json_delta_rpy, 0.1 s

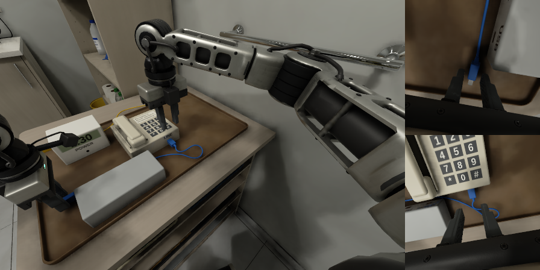R 499 -42 116, 0 0 -100, 43 -90 0, 30. L 390 242 26, 0 0 -100, -92 -38 0, 29. Base. Camera 120 -25 386, 72 -22 -66, -30 -95 0

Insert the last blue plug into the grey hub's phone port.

{"left": {"position": {"x": 1.2, "y": -3.7, "z": 8.2}}}
